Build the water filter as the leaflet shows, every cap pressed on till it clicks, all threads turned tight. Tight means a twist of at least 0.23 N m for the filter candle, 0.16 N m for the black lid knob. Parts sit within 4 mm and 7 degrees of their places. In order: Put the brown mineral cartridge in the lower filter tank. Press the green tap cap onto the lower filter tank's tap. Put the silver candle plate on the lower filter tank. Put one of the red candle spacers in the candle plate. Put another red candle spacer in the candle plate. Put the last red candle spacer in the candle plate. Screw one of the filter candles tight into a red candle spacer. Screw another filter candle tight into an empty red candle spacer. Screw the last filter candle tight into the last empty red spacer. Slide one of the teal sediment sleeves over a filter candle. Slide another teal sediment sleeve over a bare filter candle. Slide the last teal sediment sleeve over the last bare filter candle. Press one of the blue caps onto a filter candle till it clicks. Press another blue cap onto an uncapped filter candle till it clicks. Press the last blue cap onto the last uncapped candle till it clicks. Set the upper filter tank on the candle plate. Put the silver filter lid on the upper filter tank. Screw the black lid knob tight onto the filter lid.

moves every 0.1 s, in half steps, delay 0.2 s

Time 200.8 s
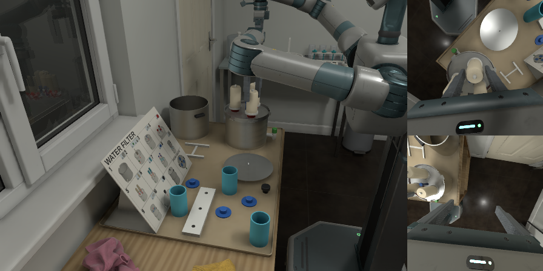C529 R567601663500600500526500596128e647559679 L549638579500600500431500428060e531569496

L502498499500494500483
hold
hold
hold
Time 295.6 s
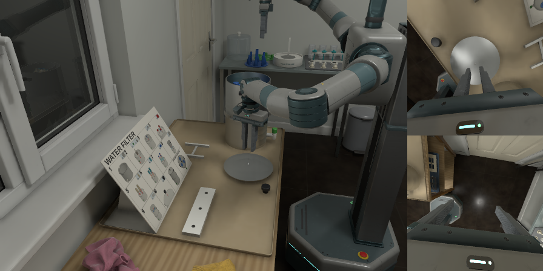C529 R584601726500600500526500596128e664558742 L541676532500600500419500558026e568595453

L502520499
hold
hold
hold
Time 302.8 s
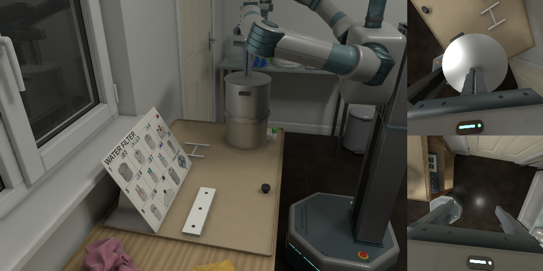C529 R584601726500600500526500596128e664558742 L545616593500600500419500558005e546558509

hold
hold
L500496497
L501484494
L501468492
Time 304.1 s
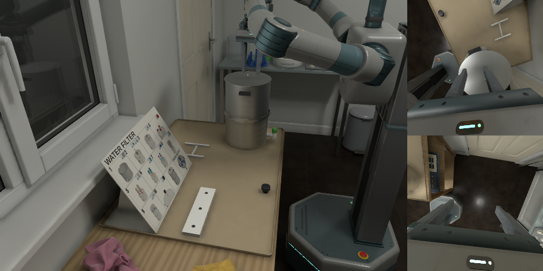C529 R584601726500600500526500596128e664558742 L546608575499600500409499542050e551554494

L512566370499440498500
L510568372499438498500
L510570372500438500500e565554385
L510570372500438500500e573552389
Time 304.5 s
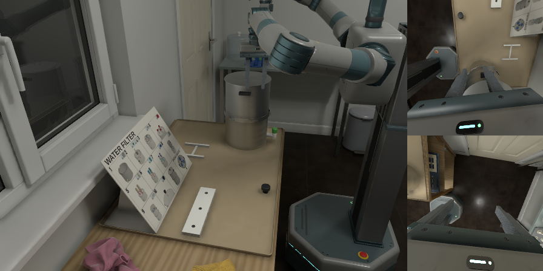C529 R584601726500600500526500596128e664558742 L548618554499600500400499509050e559560472

L511572373500438500500e580554394
L511572373500438500500e586556399
L511572376500438500500
L512572375500440500500
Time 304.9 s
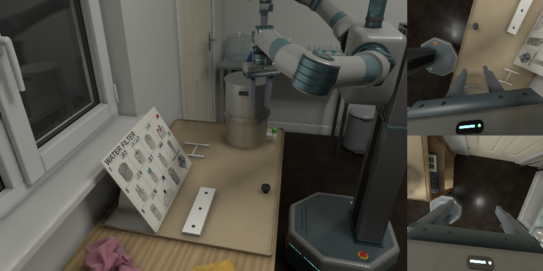C529 R584601726500600500526500596128e664558742 L549630533500600501404500473050e571569453

L511574376499440498500
L511576379499442498500
L510584384500450500500
L510594394498460501500
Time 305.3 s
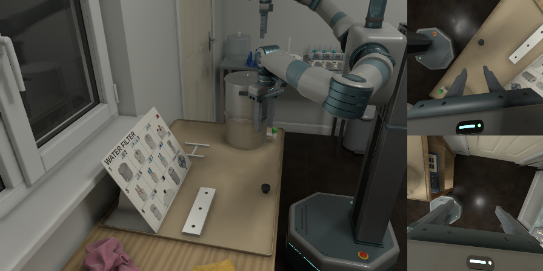C529 R584601726500600500526500596128e664558742 L551643512500600501419501441050e587579437

L509606413498474501500
L506616435498484501500
L504622462
L502622483
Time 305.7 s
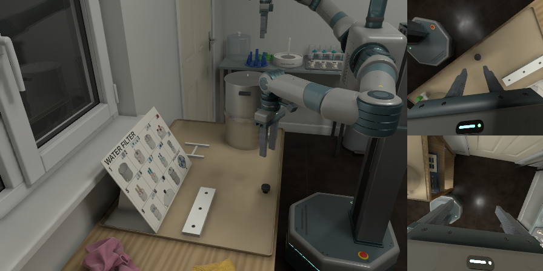C529 R584600726500600500526500596128e664558742 L552659495500600501434501425050e602587428

L502608496
L502590499
L502564499
L503542500e484502505
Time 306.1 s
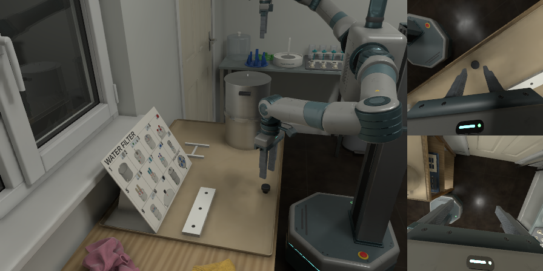C529 R584601726500600500526500596128e664558742 L552679492500600500436500423050e604591427

L503522500
hold
hold
hold
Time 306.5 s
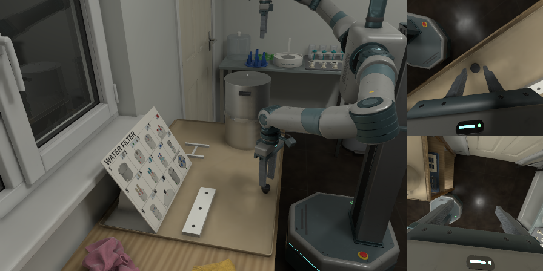C529 R584601726500600500526500596128e664558742 L552686492500600500436500424050e602592428

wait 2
L500498500
hold
L500498503
L501498502
hold
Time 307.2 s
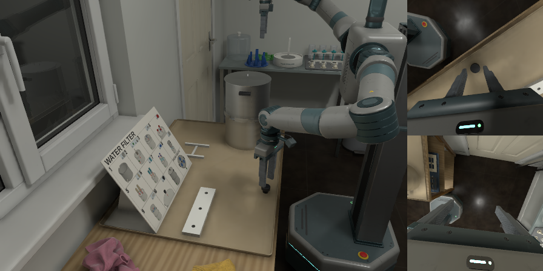C529 R584601726500600500526500596128e664558742 L552686492500600500436500424050e602592428

hold
L502514499
L502530499
L502542499
L502544499
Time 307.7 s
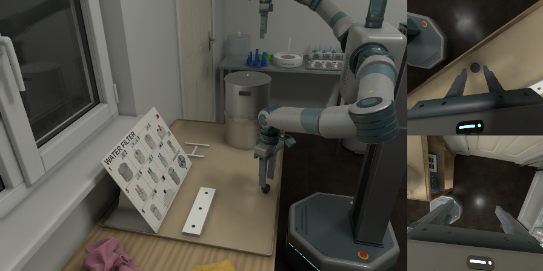C529 R584601726500600500526500596128e664558742 L552687492500600500436500424050e602592428

L501536502
L503526500
hold
L502504499
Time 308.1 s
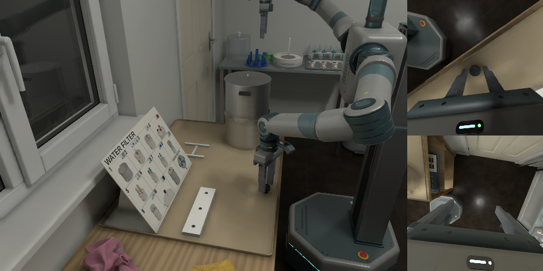C529 R584601726500600500526500596128e664558742 L552694492500600500436500424050e599593429

hold
L502498499500500500470
hold
hold
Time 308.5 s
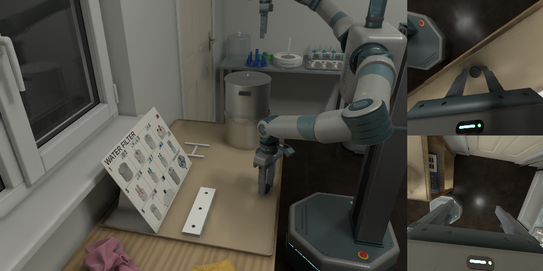C529 R584601726500600500526500596128e664558742 L552696492500600500436500424050e599594429

hold
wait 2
L501484502
L501466502
L501434502
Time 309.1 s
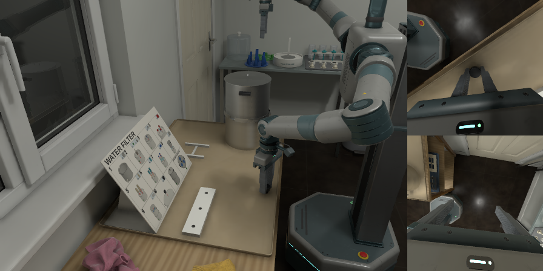C529 R584601726500600500526500596128e664558742 L552695492500600500436500424032e599594429

L502406499
L501380502
L502368506
L501366522500496500500
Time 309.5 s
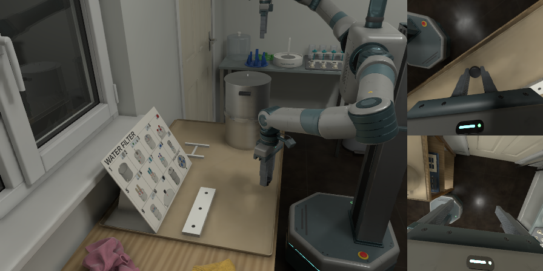C529 R584601726500600500526500596128e664558742 L552684492499600500436500424032e602592428

L500370540499488498500
L499378561499476498500e449466526
L497386578499464498500e430458536
L495394592500450500500e415452550
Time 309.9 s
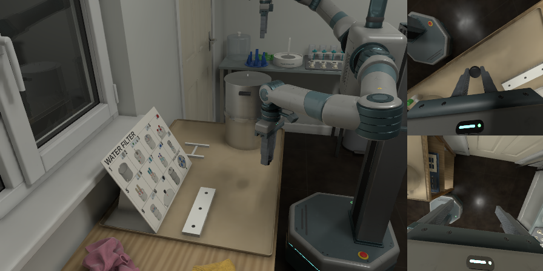C529 R584601726500600500526500596128e664558742 L552663496499600500438500421032e604589427

L495402599500438500500e411450555
L496408606502432499500e407446566
L495414609502428499500e405440577
L496418614502428499500
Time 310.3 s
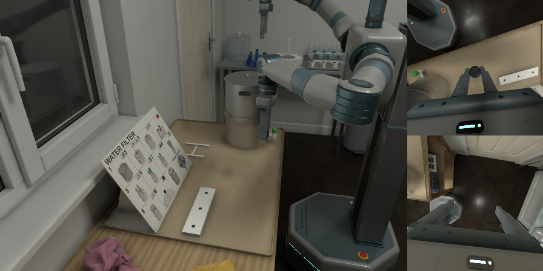C529 R584601726500600500526500596128e664558742 L550645511499600500464499407032e591582434

L496422616500426500500
L494424618500426500500
L495426619500426500500
L495428619503428500500e433428607
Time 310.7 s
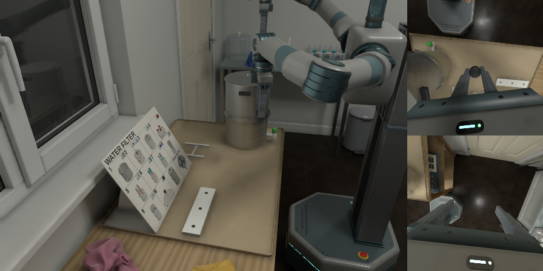C529 R584601726500600500526500596128e664558742 L549632530500600500504500400032e576572447

L495428619503428500500e443424609
L494428618501428502500
L494428618500426500500
L494428618500426500500
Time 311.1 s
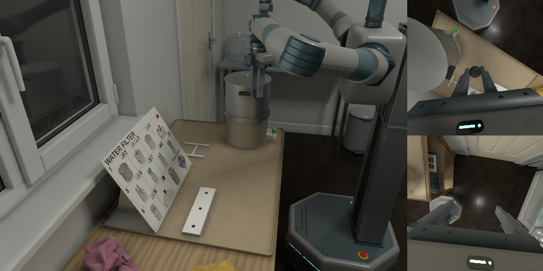C529 R584601726500600500526500596128e664558742 L548620550500600500544500410032e564560464

L495430619503428500500
L494432620503436500500
L494440620501446502500e487438621
L495458612501462502500e487452615
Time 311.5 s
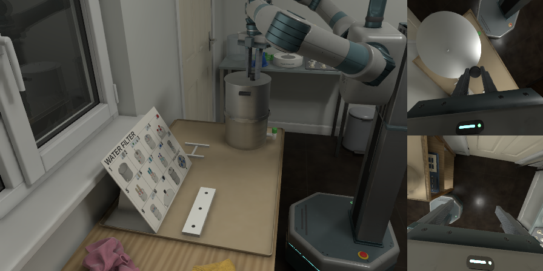C529 R584601726500600500526500596128e664558742 L547608570500600500577500436032e558548484

L497480601501476502500e488470603
L497508575501488502500e484494575
L498530547e485510549
L499538521
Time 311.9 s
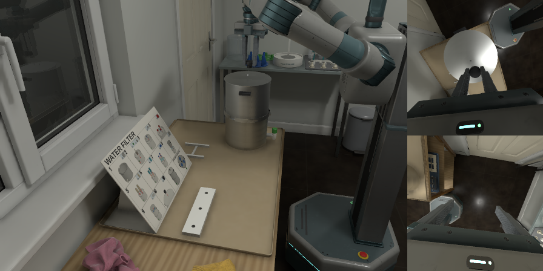C529 R584601726500600500526500596128e664558742 L546602589500600499589500454032e555539503

L500532507
L503520500
L503508498
hold
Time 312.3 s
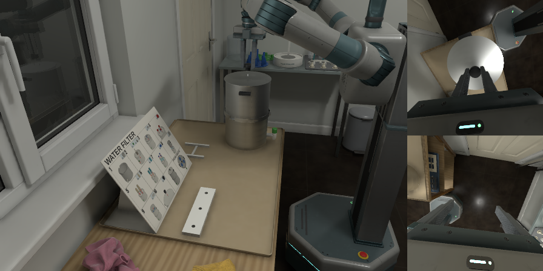C529 R584601726500600500526500596128e664558742 L545608594500600500590500456032e553540509

hold
hold
hold
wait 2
L501498494
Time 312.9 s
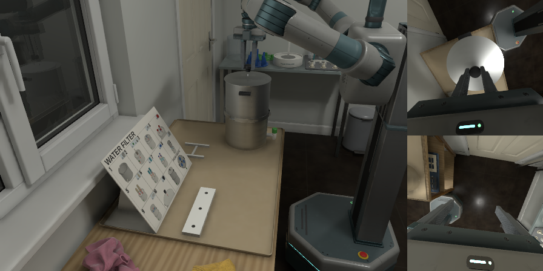C529 R584601726500600500526500596128e664558742 L545609594500600500590500455032e553541509

hold
hold
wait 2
L502506496
L502514493
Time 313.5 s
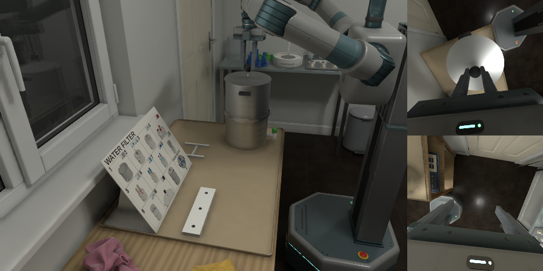C529 R584601726500600500526500596128e664558742 L545609593500600500590500455032e553541508

L502522493
L501522494
L500518497
L502512499502506499500
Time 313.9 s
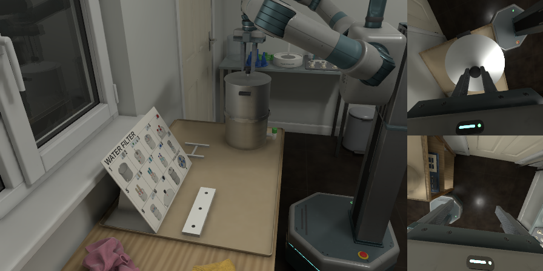C529 R584601726500600500526500596128e664558742 L545611593499600500589500455032e553542508

L502508496500544500500
L502502496500586500500
L502502496500620500500
L502502496500634500500
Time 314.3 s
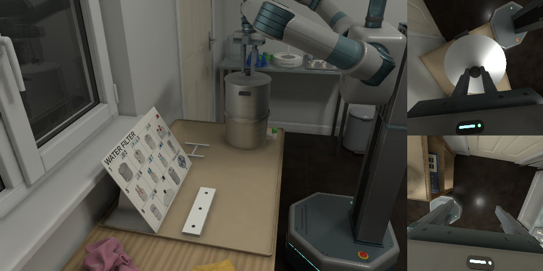C529 R584601726500600500526500596128e664558742 L545613593500600500584500445032e552544508

L502502496500640500500e482540503
L502504496500640500500
L502504496500640500500
L502504496500640500500
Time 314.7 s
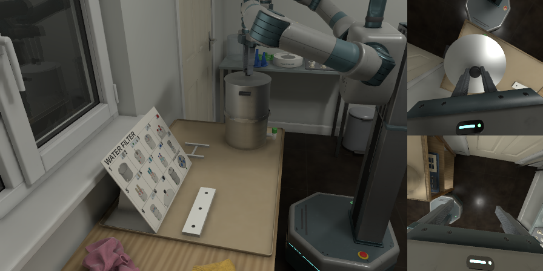C529 R584601726500600500526500596128e664558742 L545613593500600500524500403032e549550508

L502504496500642500500
L502504496500642500500e488534507
L502504496500640500500
L502504496500640500500
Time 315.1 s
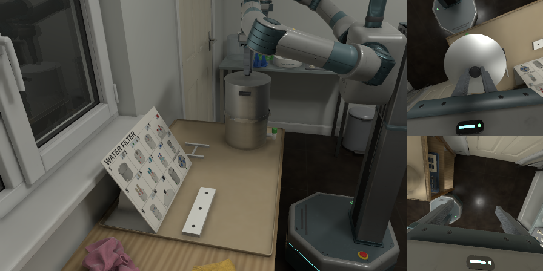C529 R584601726500600500526500596128e664558742 L545613593500600500447500415032e547556508

L502504496498640501500
L502504496498642501500
L502504496498642501500
L502504496498640501500
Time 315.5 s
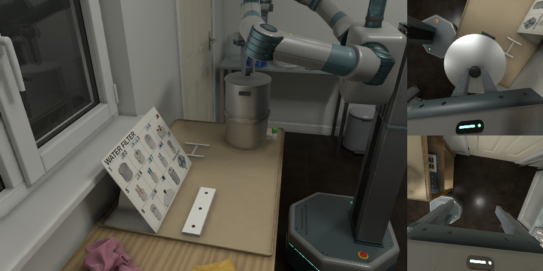C529 R584601726500600500526500596128e664558742 L545613593500600500402500478032e545561509

L502504496498640501500e493526510
L502504496498640501500
L502504496498640501500
L500504497500638500500e498508504
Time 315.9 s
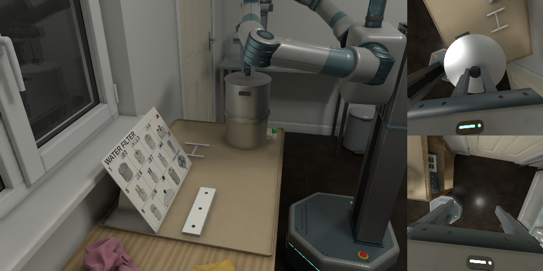C529 R584601726500600500526500596128e664558742 L545613593500600500416500555032e544566510

L500504497500636500500e500500500
L500504497500638500500
L500504497500638500500e496514505
L500504497500636500500e500500500
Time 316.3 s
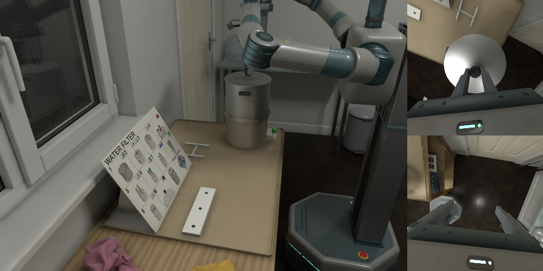C529 R584601726500600500526500596128e664558742 L545613593500600500479500598032e543567511

L500504497500636500500
L500504497501638502500e498508501
L500504497500640500500
L500504497500638500500
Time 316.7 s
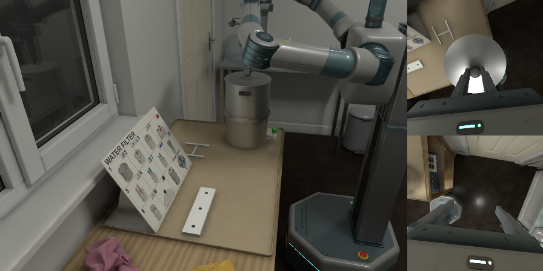C529 R584601726500600500526500596128e664558742 L545613593500600500554500584032e543567511

L500504497500606500500
hold
hold
hold
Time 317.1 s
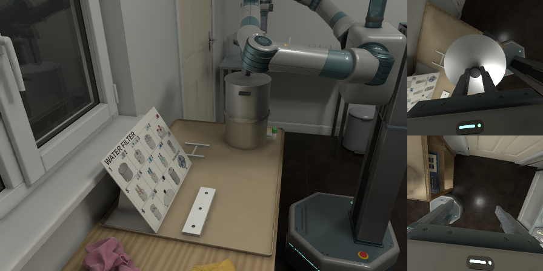C529 R584601726500600500526500596128e664558742 L545613593500600500595500530032e543571512

hold
L500504497500502500500
hold
hold
L500498497500500500500
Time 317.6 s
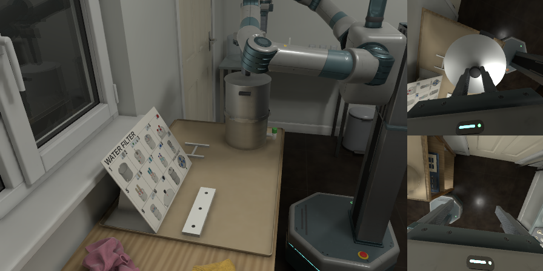C529 R584601726500600500526500596128e664558742 L545613593500600500597500524032e542571512

hold
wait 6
L502498496500500500510
hold
hold
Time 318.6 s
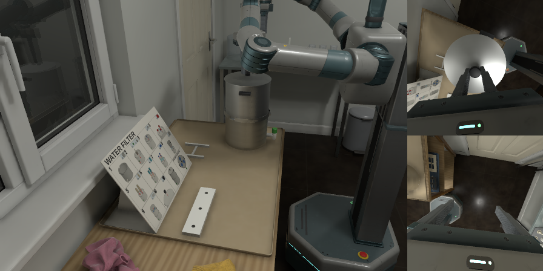C529 R584601726500600500526500596128e664558742 L545613593500600500597500524032e542571512

hold
L502498499500496500500
L502500499501458502500e511452489
L503502498501414502500e520424480
L501498494501376502500
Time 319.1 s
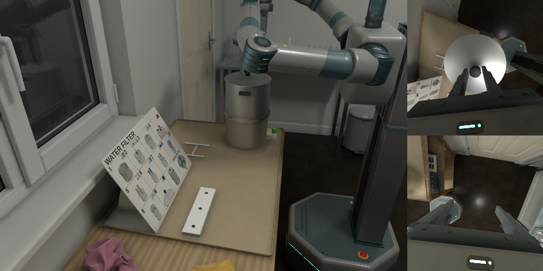C529 R584601726500600500526500596128e664558742 L545613593500600500597500524042e542571512

L504496495502360499500e516446488
L502496496502356499500
L500498497502354499500
L500498497500354500500e512468499
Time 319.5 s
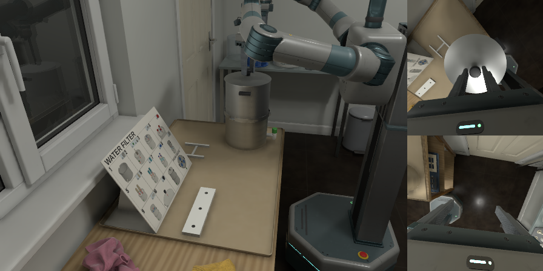C529 R584601726500600500526500596128e664558742 L545613593499600500568500573042e545560509

L500498497500354500500
L503496498501354502500
L503498498501354502500e513464497
L502498496501358502500
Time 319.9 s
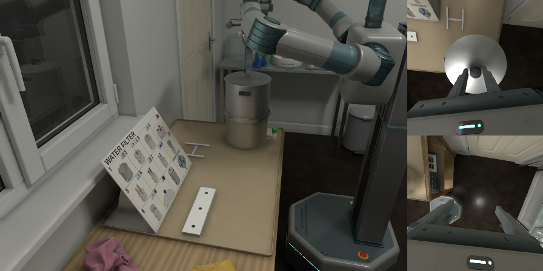C529 R584601726500600500526500596128e664558742 L545613593500600500491500600042e547554508

L500498497502362499500
L503498498502362499500
L502498499502360499500
L502498499500356500500
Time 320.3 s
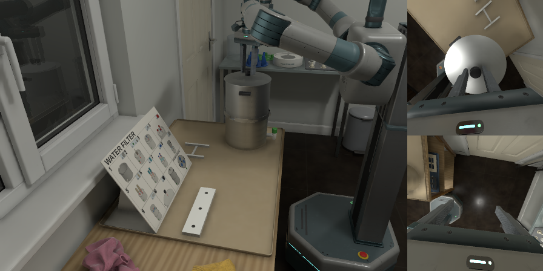C529 R584601726500600500526500596128e664558742 L545613592500600500421500561042e550548507

L502498496500354500500
L502498496501354502500
L502498496501354502500e519460505
L503500498500354500500
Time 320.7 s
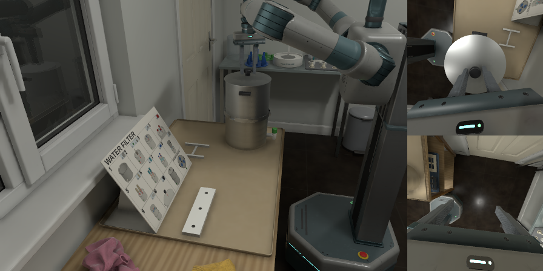C529 R584601726500600500526500596128e664558742 L545613593500600500401500484042e552543508

L500498497500354500500
L500498497500354500500e525454513
L500498497501354502500
L502498496501354502500
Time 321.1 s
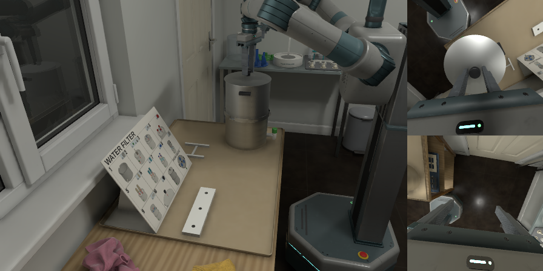C529 R584601726500600500526500596128e664558742 L545613593500600500445500416042e555536508

L503498498500356500500
L502498496500388500500
L500498497500432500500
hold
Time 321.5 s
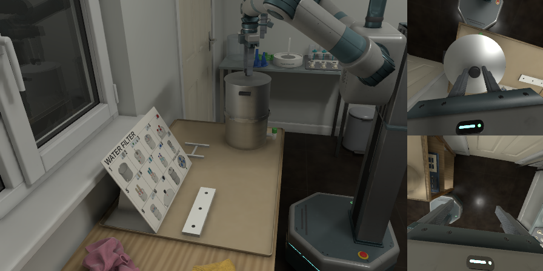C529 R584601726500600500526500596128e664558742 L545613593500600500526500403042e560528510

L500498497500492500478
hold
L503498498
hold
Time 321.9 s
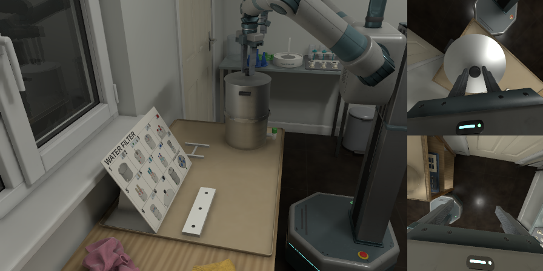C529 R584601726500600500526500596128e664558742 L545613593500600500553500415037e562526511

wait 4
L503498498
hold
L504498499
hold
hold
hold
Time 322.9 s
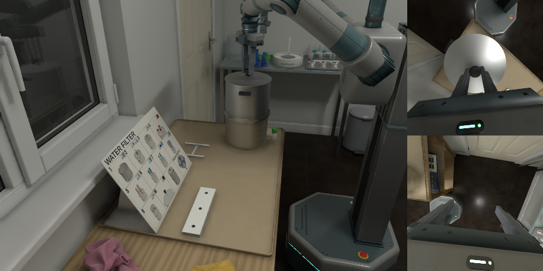C529 R584601726500600500526500596128e664558742 L545613593500600500553500415032e562526511

L500500497500546500500e489516499
L500500497500594500500
L500502497500630500500
L502504496500642500500e467552490
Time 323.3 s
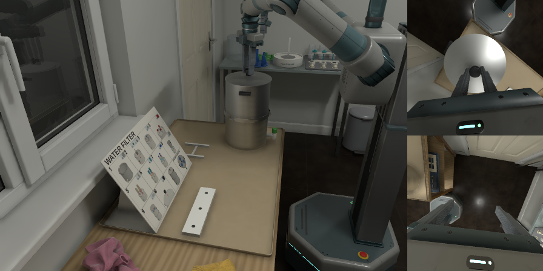C529 R584601726500600500526500596128e664558742 L545613593500600500542500409032e562526511

L502504496500644500500
L502504496500646500500
L502504496500646500500
L502504496500646500500e475548497
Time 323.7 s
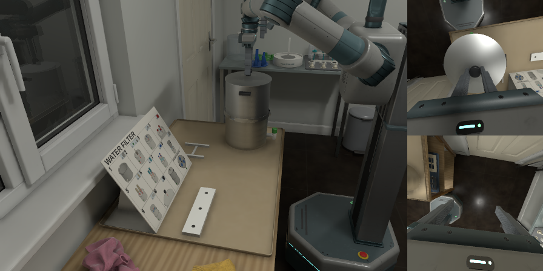C529 R584601726500600500526500596128e664558742 L545613593500600500464500407032e557533509

L502504496500646500500
L502504496500646500500
L499504496500646500500
L499504496500646500500e480544503
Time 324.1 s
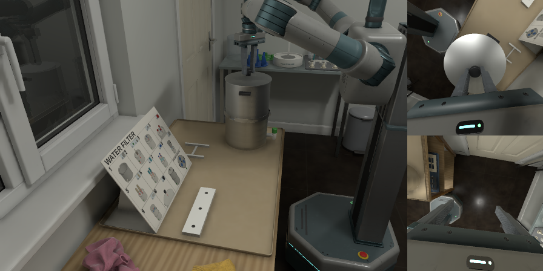C529 R584601726500600500526500596128e664558742 L546613593500600500407500464032e553541508

L499504496500646500500
L499504496498646501500
L499504496498646501500e484540505
L499504496500646500500
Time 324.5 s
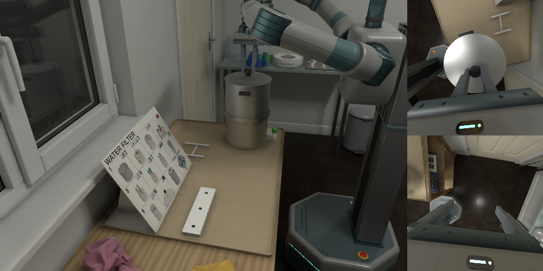C529 R584601726500600500526500596128e664558742 L546613593500600500411500545032e550548507

L500504497500646500500
L500504497500646500500e486536505
L500504497500646500500
L500504497500646500500
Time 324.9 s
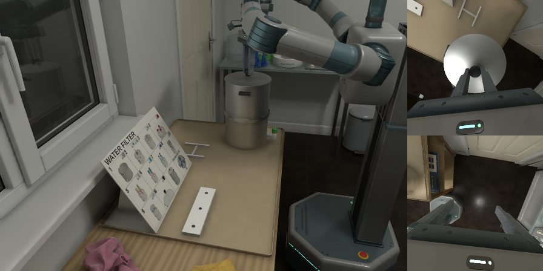C529 R584601726500600500526500596128e664558742 L546613593500600500474500596032e547555508

L500504497501648502500
L500504497501648502500e489536509
L502504499500646500500
L502504499500638500500
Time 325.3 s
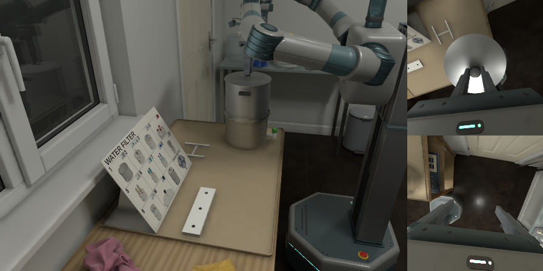C529 R584601726500600500526500596128e664558742 L545613593500600500554500584032e545560509

L502504499500600500500
L502504499
hold
L502504499501506502500
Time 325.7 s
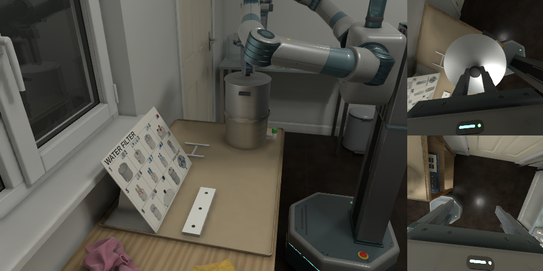C529 R584601726500600500526500596128e664558742 L545613593500600500596500528032e544565510

hold
hold
hold
L500498497500500500500
